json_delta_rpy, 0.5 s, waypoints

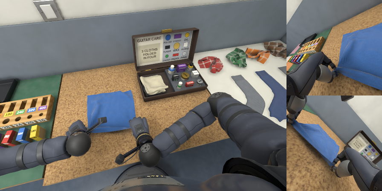R 354 -5 25, 34 -1 -94, 92 23 33, 0, tips 16 41 124, 17 54 125, 6 45 63, -10 43 56, -22 42 51. L 365 231 24, 11 -1 -99, -77 -63 -8, 0, tips 15 -39 124, 17 -52 125, 7 -45 62, -10 -43 56, -22 -42 51. Base. Head -8 55. Camera 121 -10 626, 57 -8 -82, -14 -99 0

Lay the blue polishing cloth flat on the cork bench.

{"right": {"position": {"x": -8.4, "y": -1.1, "z": -2.7}, "rotation": {"roll": -0.1, "pitch": -0.3, "yaw": 0.0}, "thumb": {"thumb_x": 2.7, "thumb_y": 27.0, "thumb_z": -13.6}, "index": {"index_x": 5.0, "index_y": -26.5, "index_z": -14.5}, "middle": {"middle_x": -0.1, "middle_y": -0.6, "middle_z": 0.6}, "ring": {"ring_x": -0.1, "ring_y": -0.4, "ring_z": 0.9}, "little": {"little_x": 0.4, "little_y": 0.0, "little_z": -0.1}}, "left": {"position": {"x": -8.1, "y": 1.9, "z": -2.1}, "rotation": {"roll": 0.1, "pitch": 0.2, "yaw": 0.0}, "thumb": {"thumb_x": 3.5, "thumb_y": -28.6, "thumb_z": -13.0}, "index": {"index_x": 4.9, "index_y": 25.4, "index_z": -14.0}, "middle": {"middle_x": 0.0, "middle_y": 0.0, "middle_z": 1.0}, "ring": {"ring_x": -0.5, "ring_y": -0.4, "ring_z": 0.7}, "little": {"little_x": 0.3, "little_y": 0.0, "little_z": -0.1}}, "head": {"pan": -0.2, "tilt": 0.0}}
